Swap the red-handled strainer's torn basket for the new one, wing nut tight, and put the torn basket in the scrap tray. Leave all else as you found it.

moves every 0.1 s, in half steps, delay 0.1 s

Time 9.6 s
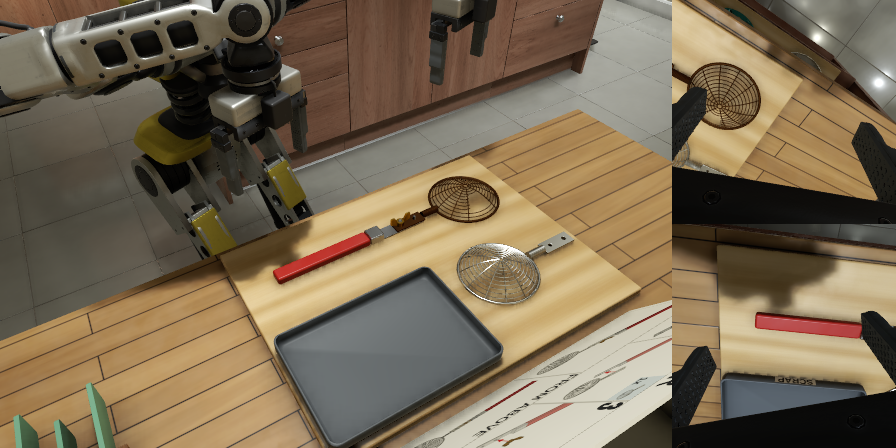C543 R474611396500600500566500575110e404567384 L547605452500600500566500575110e539561523

hold
B501500496
B504500486
B509500472
L500500497 B514499457
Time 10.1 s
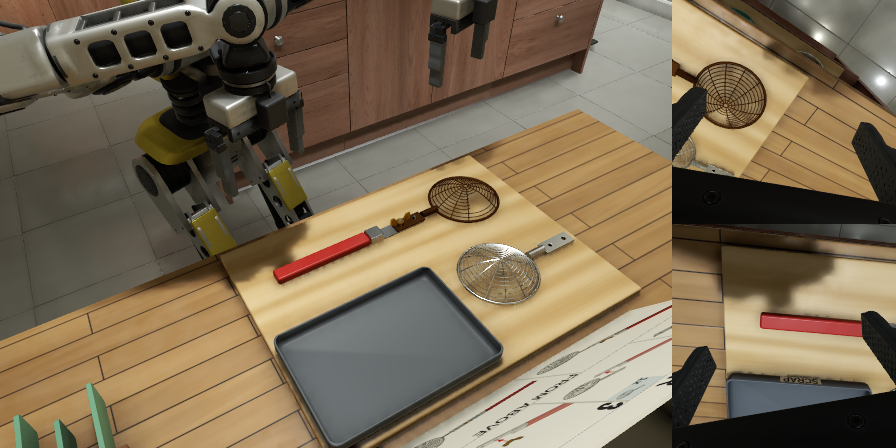C543 R471611393500600500569500572110e400567384 L546605447500600500569500573110e541561518

R499502499 B517499445
R497500497 L498500496 B520499436
B522499430
B523499426
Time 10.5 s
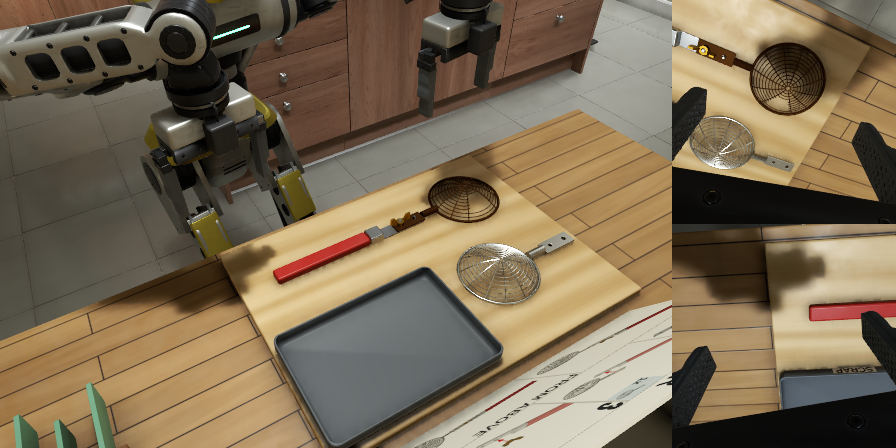C543 R458611383500600500579500561110e389567385 L540605424500600500579500561110e546561499

B523498425
B522498428
B521498433
B518499441
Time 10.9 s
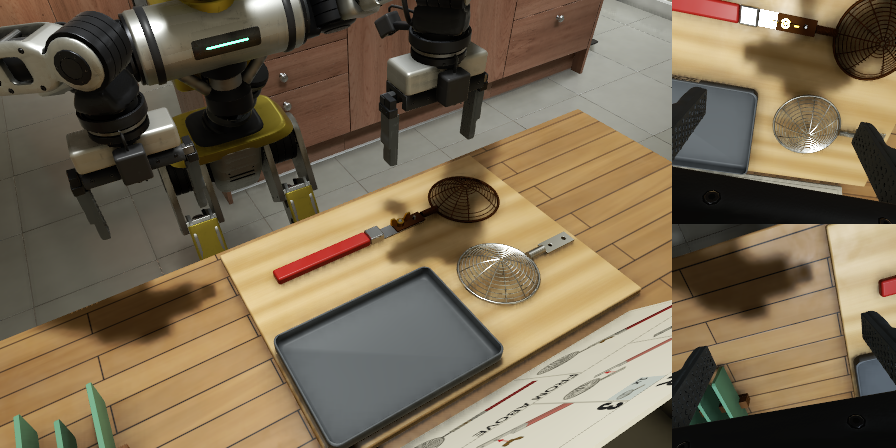C543 R438611372500600500591500542110e371567389 L527605394500600500591500542110e549561466

B515500451
B511500463
L501500502 B507500477
R502500500 L501500502
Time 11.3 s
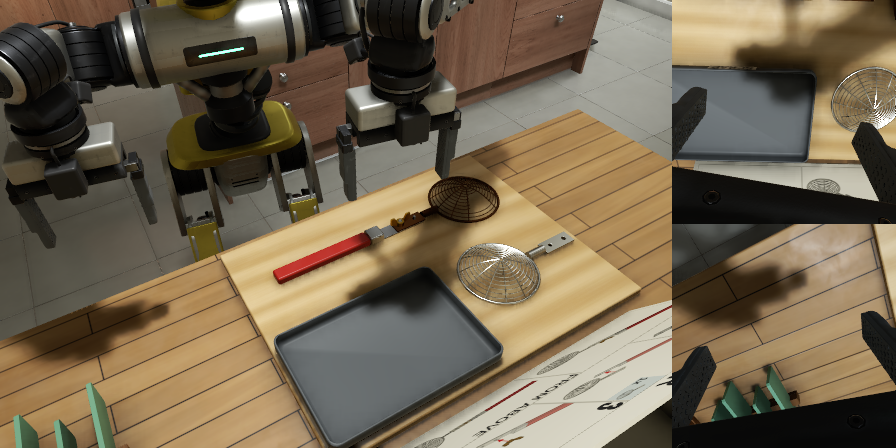C543 R424611368500600500596500530110e359567395 L515605377500600500595500530110e546561443

hold
hold
hold
L500500500
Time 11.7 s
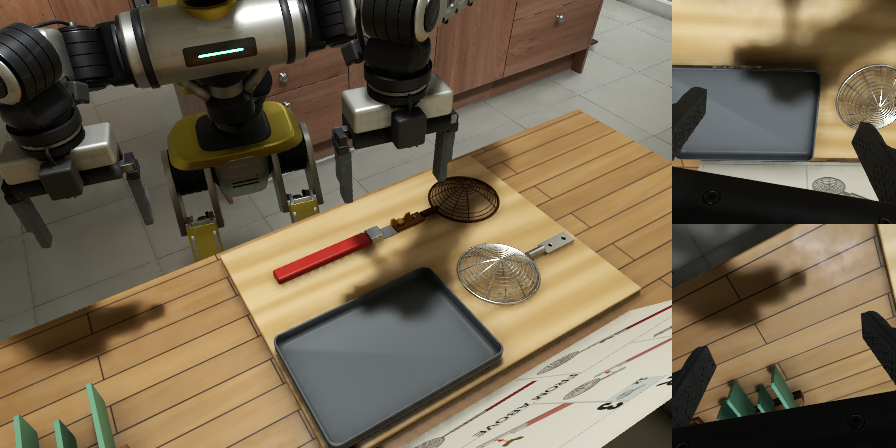C543 R424611368500600500596500529110e358567395 L515605377500600500596500529110e546561441

hold
hold
hold
R524514510510516502460 L504512511500480500460
R550528522522534503460 L506528526500456500460
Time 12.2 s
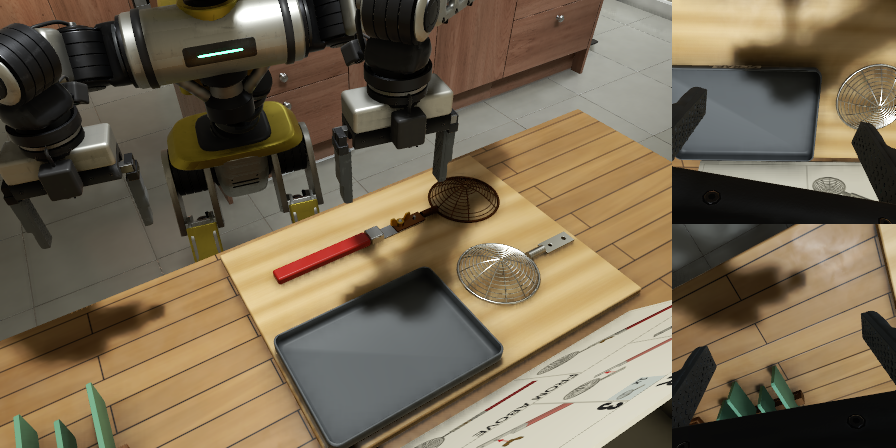C543 R424611368500600500596500529110e358567395 L515605377500600500596500529110e546561441

R575540530532548503460 L510540535500438500460
R586546535536554502470 L509546541500426500474
R594548537537558499500e565518470 L508548545500420500500e528502537
R596548537536560494500e553524477 L509550547500420500500e526500537
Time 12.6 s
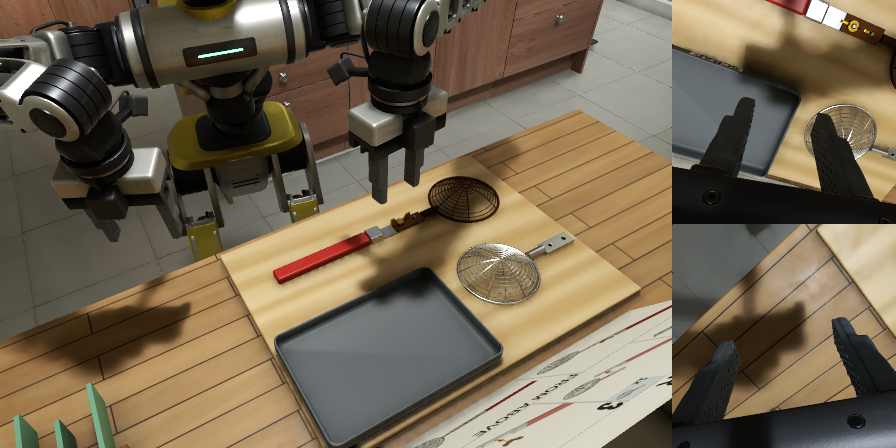C543 R441620374502597524600500492070e374570387 L517614385500600500570500571044e553562449

R598546537536560488500e540534479 L509548547500420500500e524502537
R599546534537558484500e527542482 L510550545502418500500e523506534
R599544532533560481500 L510550545502418500500e521508532
R602544530532560479500 L510550545500420500500e521508532
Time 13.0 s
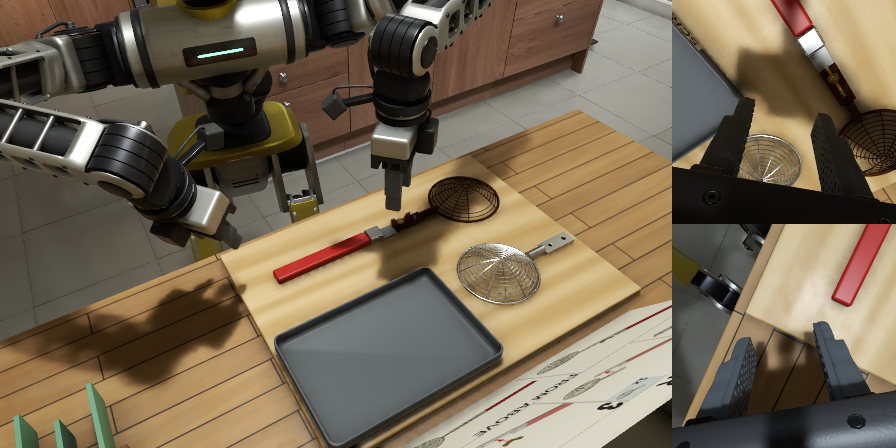C543 R462630382524587544587500450044e381578383 L519625395500600500518500598044e558563456

R602542528529560474500 L508548545500422500500e521510532
R599540523525558471500 L508544543500424500500e519510531
R580534517519548474500 L508538535500438500500e517514525
R559524512511536478500 L504526526500456500500e517524516
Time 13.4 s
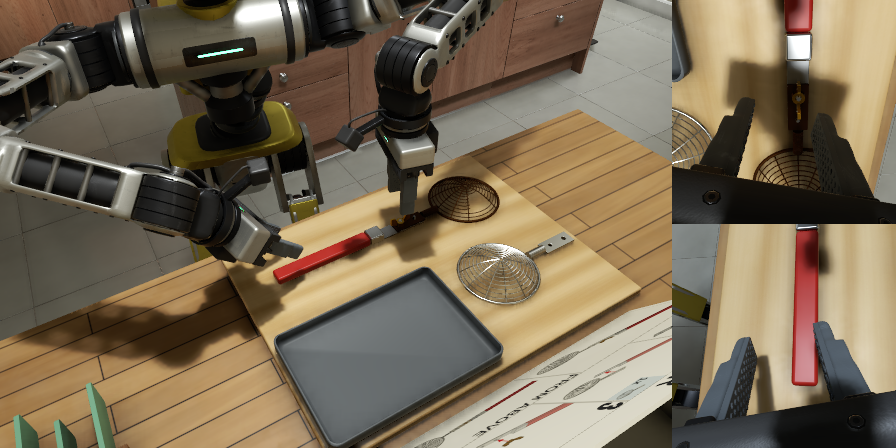C543 R480638387553572544562501422044e382585382 L521634403500600500468500595044e561565461

R532512505505520487500 L503514515500476500500e512520509
L501504504
R500498500
hold
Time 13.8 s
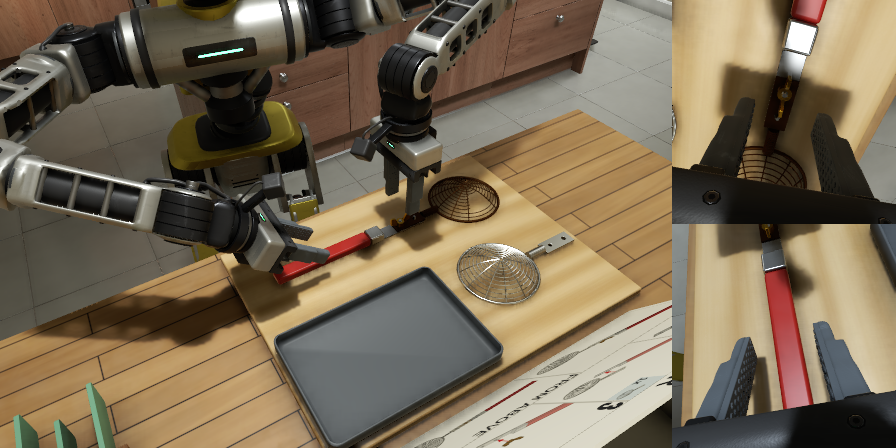C543 R488642389567564537548501413044e383589381 L521638407500600500449500586044e564568463

R504502501 L500504500500500500486
R522514511 L498522500500502500500
R540526522 L496542499502506500500
R540528524 L499542498
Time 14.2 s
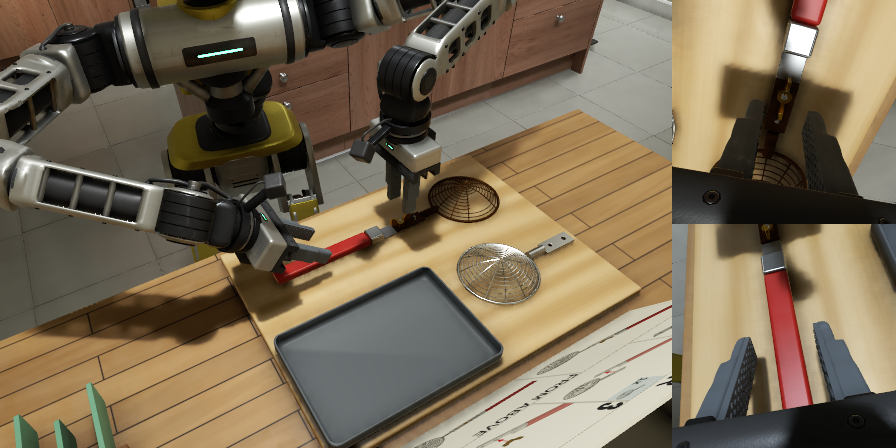C543 R491643391567564537548500413044e387590380 L521641407500600500450500587030e564570462

R527522517498500500500 L500530500
R515514508 L500516500
R509508504 L500510500
hold
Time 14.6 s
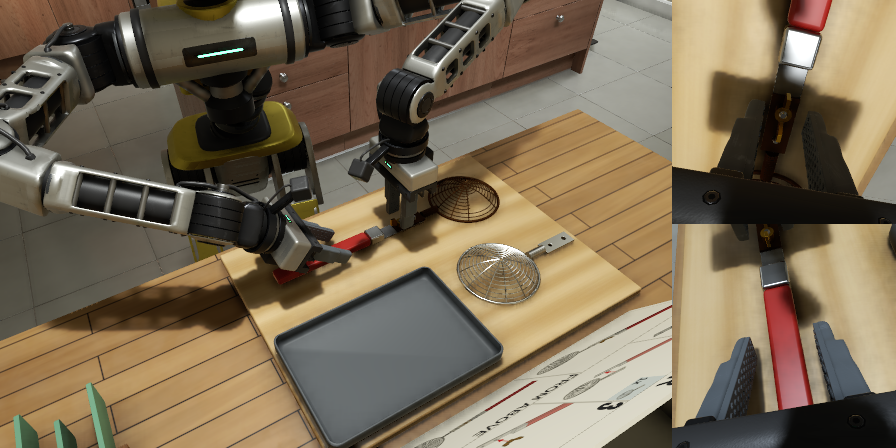C543 R497647393567564537549500413044e391592380 L521646407500600501452499587030e564572461

hold
L500500500
R500500500500500500460
R500500500500500500460
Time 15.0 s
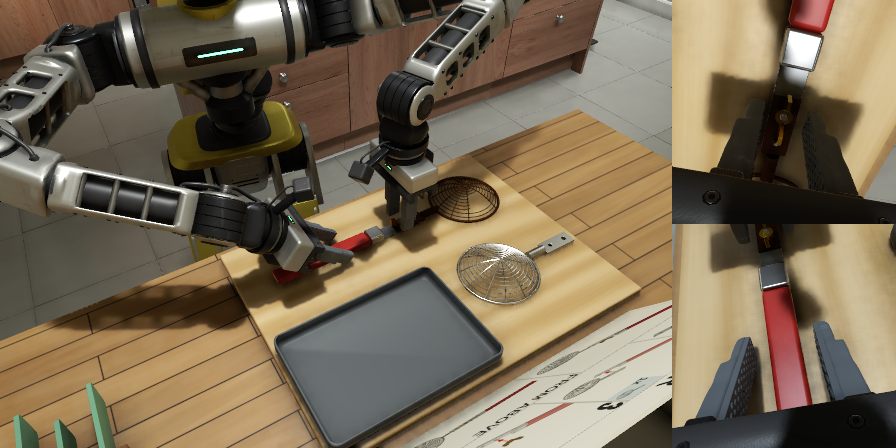C543 R497648394567564537549500413044e391592380 L521647407500600501452499587030e564572460

R500500500500500500474
hold
R500502500
R500504500
R500506500
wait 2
L500500500498500500470
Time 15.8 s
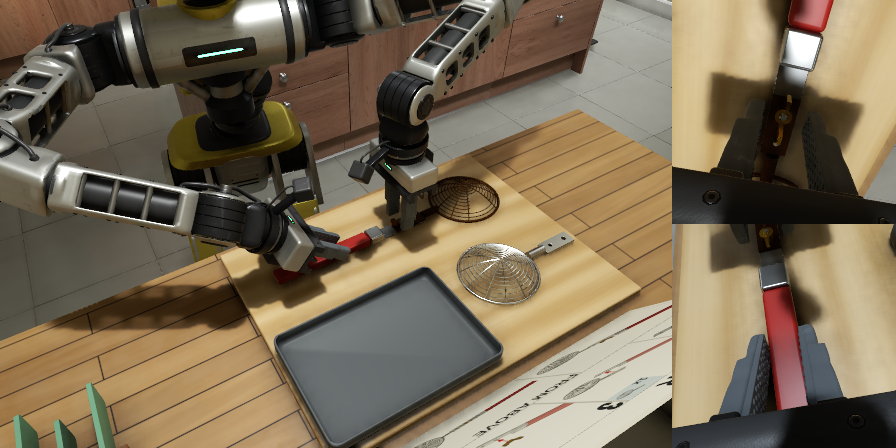C543 R497648394567564537549500413023e391592380 L521647407500600501451499587030e564572460

L500500500498498500500
L500500500500494500500
L500500500500482500500
L500500500500442500500
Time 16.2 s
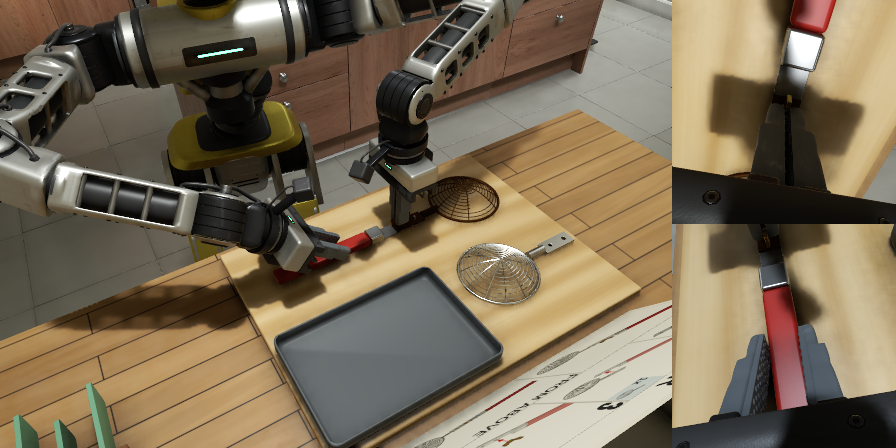C543 R497648394567564537549500413023e391592380 L521647407500600500449500586002e564572461

L500500500500402500500e504508501
L500500500500384502500
L500502500500388502538
L500502500500428500500
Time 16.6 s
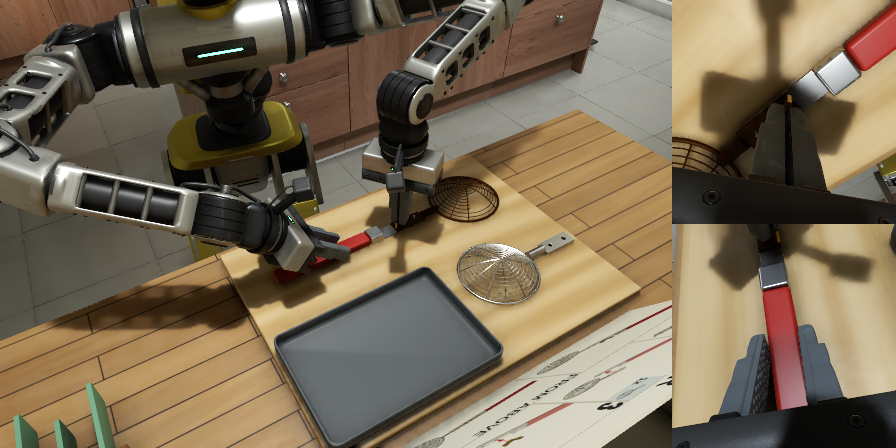C543 R497648394567564537549499413023e391592380 L521647407500600500406500533002e565573461

L500502500500472500500
hold
L499498504500502500500
L495496523500510500500
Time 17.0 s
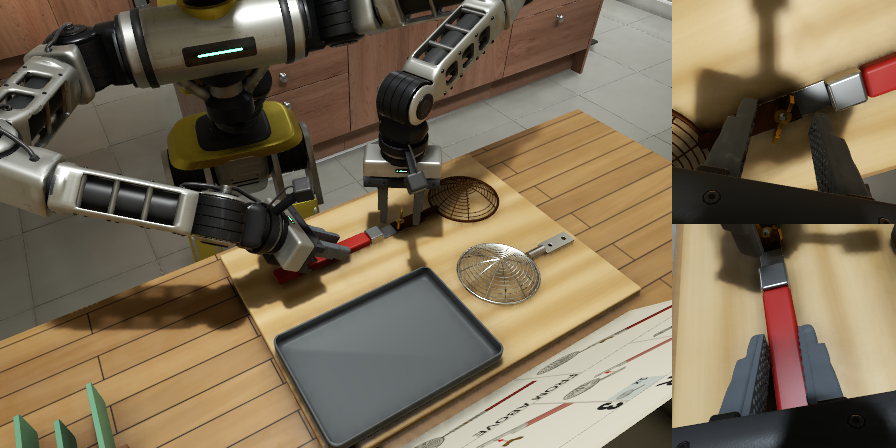C543 R497648394567564537549500413023e391592380 L521647407500600500401500512040e565573461

L488494542500518500500e508496527
L478496540500522500500e502492517
L467498525500524500500
L462500503502524500500
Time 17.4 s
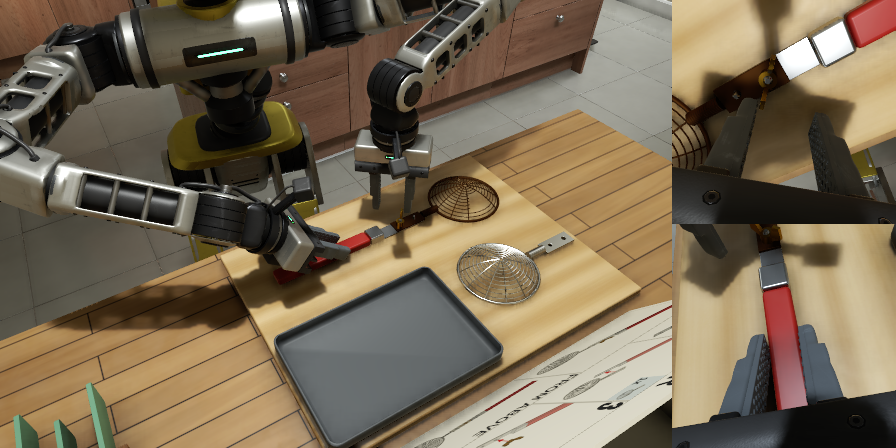C543 R497648394567564537549499413023e391592380 L517646414500600499403501524041e566572464

L462500489501522502500
L470500472500522502500
L479500460500522500500
L498502456500524500500
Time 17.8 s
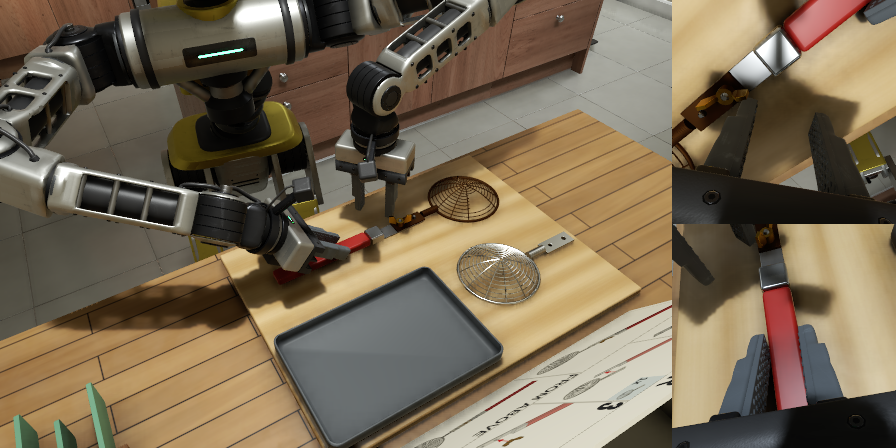C543 R497648394567564537549500413023e391592380 L510646411500600500408500540040e562570458

R500506500 L515502464500524500500
L532500477500522502500
L540500489500522500500
L543500510498522500500
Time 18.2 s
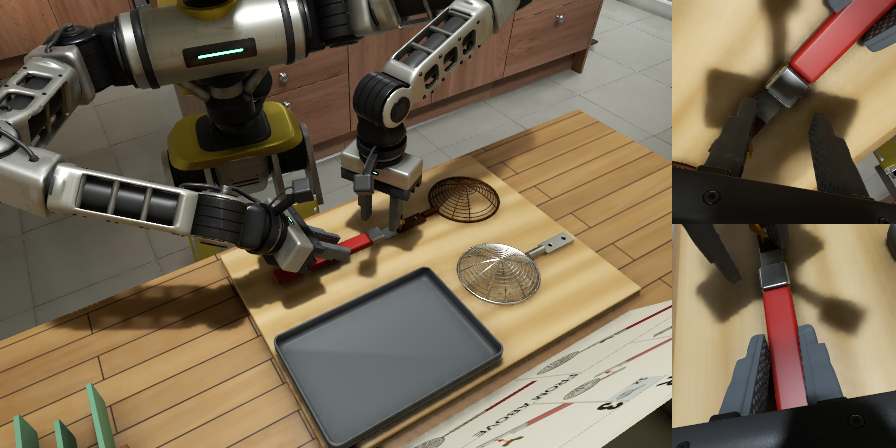C543 R497648393568564536548500412023e391592380 L514646405499600500417499555040e561572455

L542502530498522500500
L535502543500522500500e523506553
L523502549500522498500e519506550
L502498544500522500500
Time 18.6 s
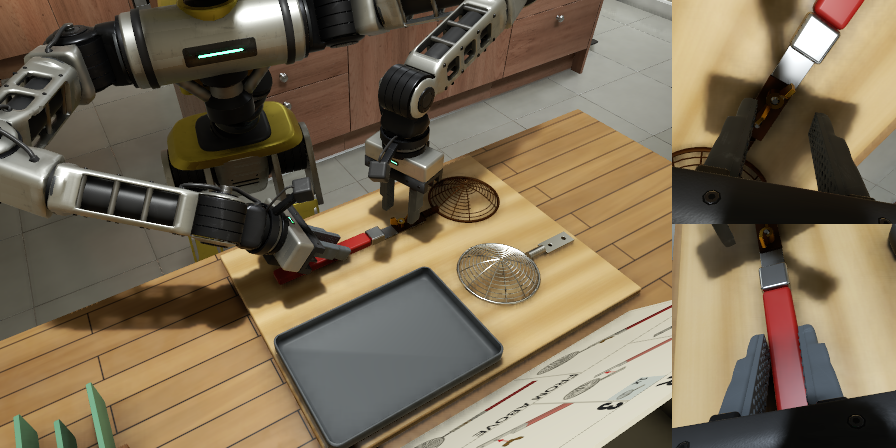C543 R497648394568564537548499412023e391592380 L522646411500600500427500568040e566574464

L484500535500522500500
L469500519502522500500
L458500504502522500500
L456500488502524500500
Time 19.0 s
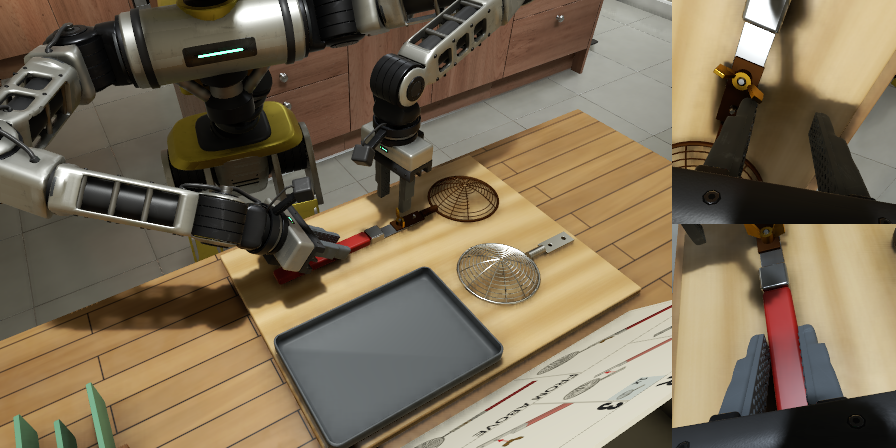C543 R497648394567564538549500413023e391593380 L517646417500600500441500580040e567574466

L461500474500524500500
L480500464500522500500
L503500462500522500500
L521500464500522502500
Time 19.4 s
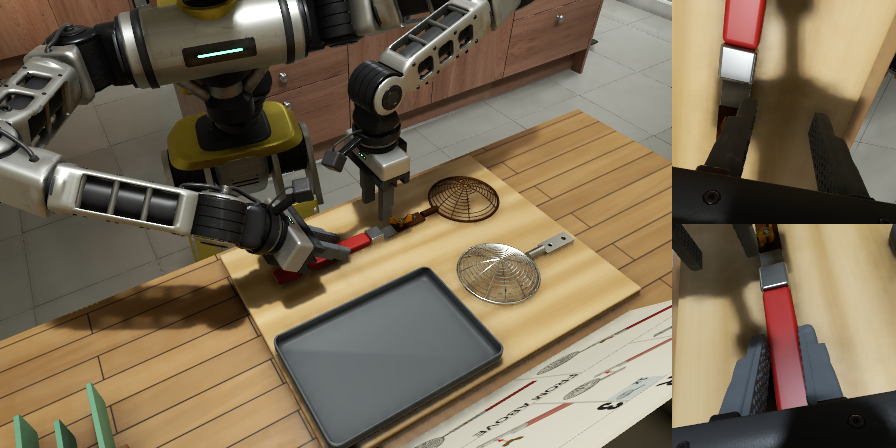C543 R497648394567564537548500412023e391592380 L512646412501600500453500588040e564573459

L533500473500522502500
L545500490500522500500e514508526
L553500508500522500500e519508541
L550500522498522500500
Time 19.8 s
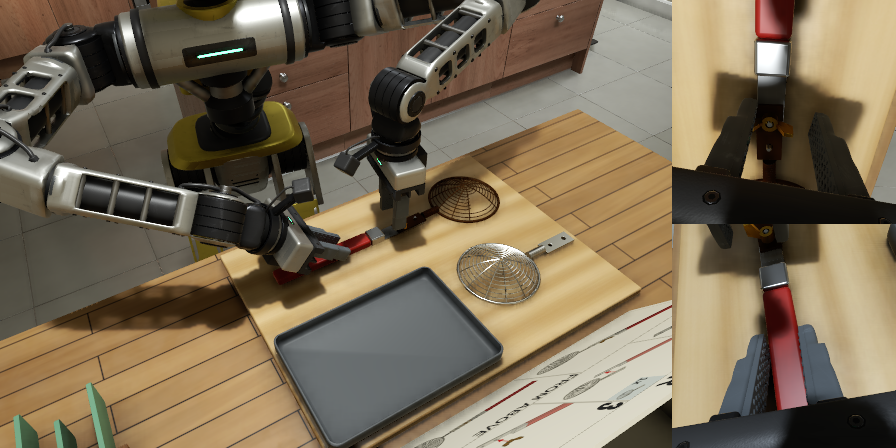C543 R497648393568564537548500412023e391592380 L519646408500600500469500595040e565574460

L539500534500522500500
L518500539500522498500
L499500539500522498500
L481500530500522500500
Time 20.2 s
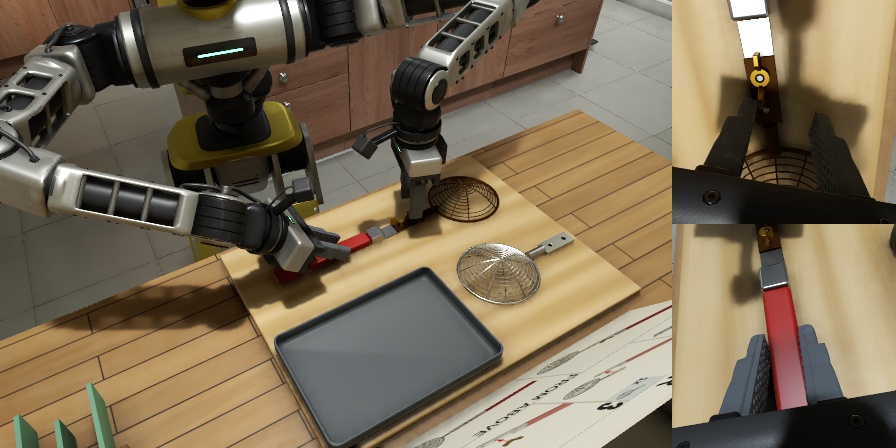C543 R497648394567564537549499413023e391592380 L526646414500600499485501599040e569577470

L464500520502522500500
L455500506502524500500
L454500493502524500500
L467500476500522500500
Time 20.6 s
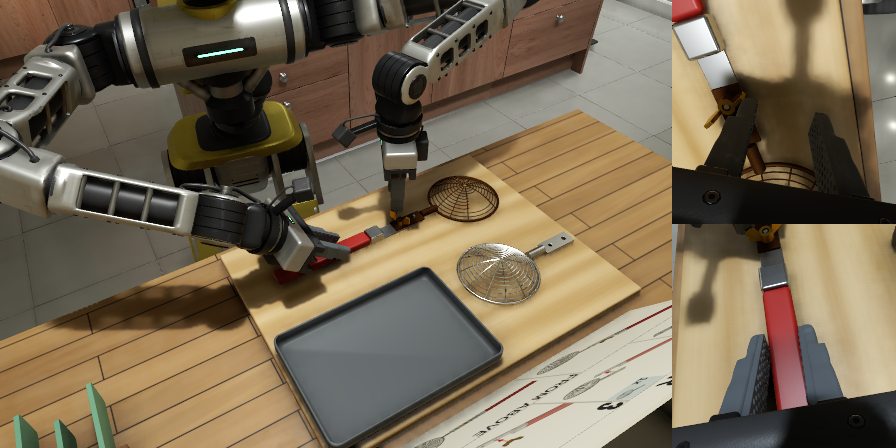C543 R497648394567564538549500413023e391592380 L519646418500600500502500600040e569577469

L486500464500522500500e484486463
L505500460500522502500e489492477
L522500460500522502500
L540500468500522500500
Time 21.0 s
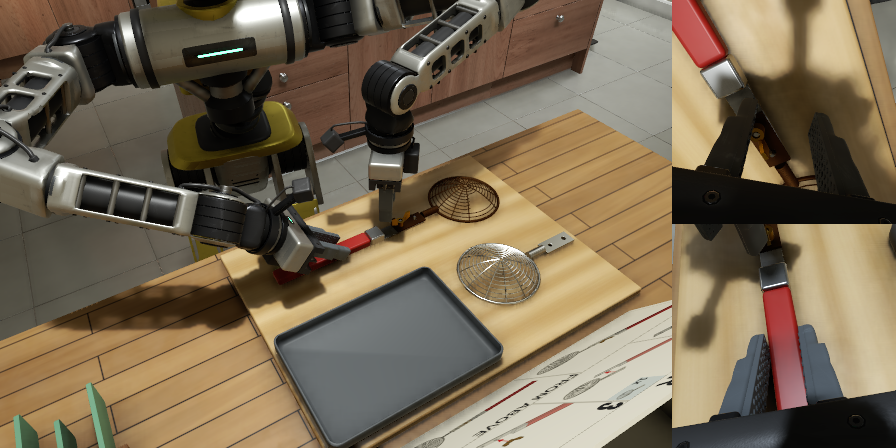C543 R497648394567564537548500412023e391592380 L517646411500600500518500598040e566574462

L552500481498522500500
L552500498498522500500
L546500515500522500500
L532500528500522500500
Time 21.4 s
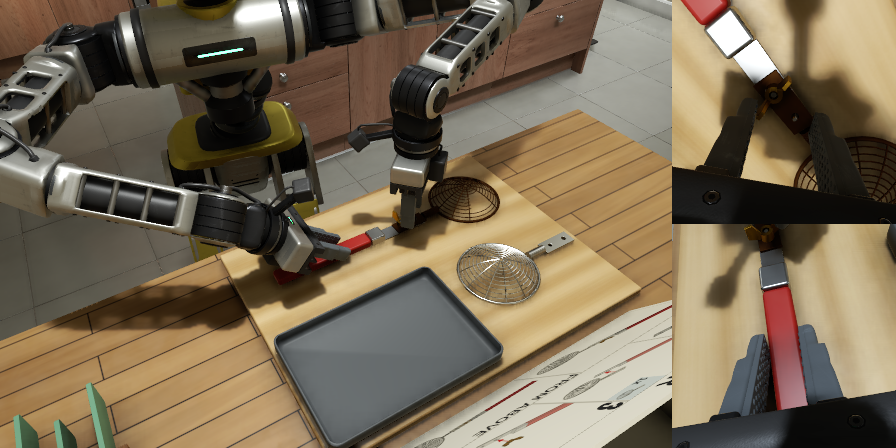C543 R497648393568564537548499412023e391592380 L528645409499600500536500593040e568578467

L517500535500522498500
L496502536500522498500
L474500533500522498500
L461500526502524500500
